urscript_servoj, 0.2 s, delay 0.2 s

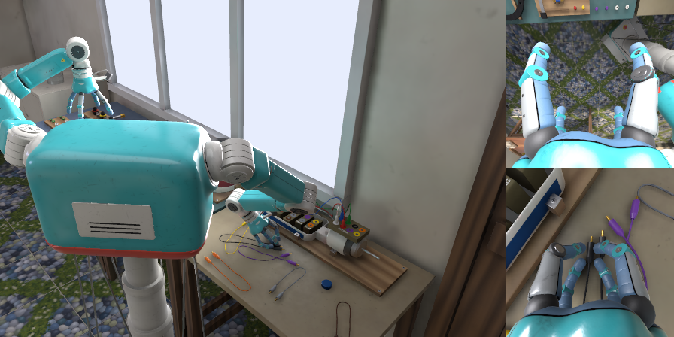R joints 28 45 -68 97 31 -108 -64, 297 -400 21, -13 -65 -75, -59 66 -47, 22, tips 0 -17 123, 16 0 123, 0 18 123, -18 0 123. L joints 79 62 -41 108 -77 115 -24, 406 259 474, 1 0 -100, 0 -100 0, 126, tips 0 73 123, 73 0 123, 0 -73 123, -73 0 123. Torso joints 568. Base. Camera -930 -368 1046, 86 4 -50, 5 -100 2
servoj([0.4867, 0.7934, -1.1934, 1.6963, 0.5495, -1.8799, -1.1132]) # right
rq_move(211) # right
set_thumb([0.000, -0.017, 0.123]) # right
set_index([0.016, 0.000, 0.123]) # right
set_middle([0.000, 0.018, 0.123]) # right
set_ring([-0.018, 0.000, 0.123]) # right
servoj([1.3710, 1.0857, -0.7212, 1.8843, -1.3354, 2.0116, -0.4189]) # left
rq_move(0) # left
set_thumb([0.000, 0.073, 0.123]) # left
set_index([0.073, 0.000, 0.123]) # left
set_middle([0.000, -0.073, 0.123]) # left
set_ring([-0.073, 0.000, 0.123]) # left
set_torso([0.568])
set_base([0.000, 0.000, 0.0000])

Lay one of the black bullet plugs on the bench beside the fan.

servoj([0.4863, 0.7793, -1.1655, 1.6510, 0.5813, -1.9061, -1.0864]) # right
rq_move(196) # right
set_thumb([0.000, -0.021, 0.123]) # right
set_index([0.021, 0.000, 0.123]) # right
set_middle([0.000, 0.021, 0.123]) # right
set_ring([-0.021, 0.000, 0.123]) # right
